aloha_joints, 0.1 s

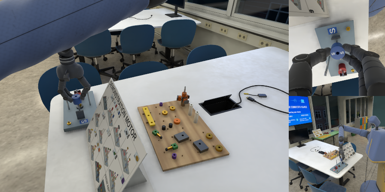R joints 108 27 -110 123 -71 6 60, 608 -45 141, 1 2 -100, -57 82 1, 28, tips 0 -26 176, 15 24 178, -15 25 178. Torso joints 620. Base. Camera 123 -710 650, 71 43 -56, 51 -86 -1
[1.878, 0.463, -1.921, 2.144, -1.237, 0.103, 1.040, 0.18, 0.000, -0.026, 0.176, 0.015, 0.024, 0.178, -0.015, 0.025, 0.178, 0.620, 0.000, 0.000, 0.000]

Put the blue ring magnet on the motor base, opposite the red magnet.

[1.866, 0.472, -1.924, 2.136, -1.230, 0.102, 1.026, 0.09, 0.000, -0.011, 0.171, 0.015, 0.014, 0.175, -0.015, 0.012, 0.174, 0.620, 0.000, 0.000, 0.000]
